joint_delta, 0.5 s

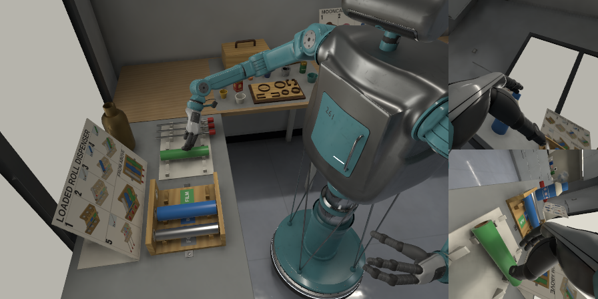R joints 21 53 -20 88 83 -52 -85, 515 -365 873, 47 -12 -88, 25 97 0, 48, tips 15 16 124, 21 78 125, 4 79 125. L joints -58 21 33 131 -9 37 116, 268 320 1063, 61 -79 -7, -73 -53 -43, 96, tips 15 12 123, 21 -106 124, 4 -106 125. Torso joints 350. Base. Camera 650 472 1660, -24 -66 -71, -93 37 -4

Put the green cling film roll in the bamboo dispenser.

R521441483393509515408495t500504500i500496500m500497500 B500500500
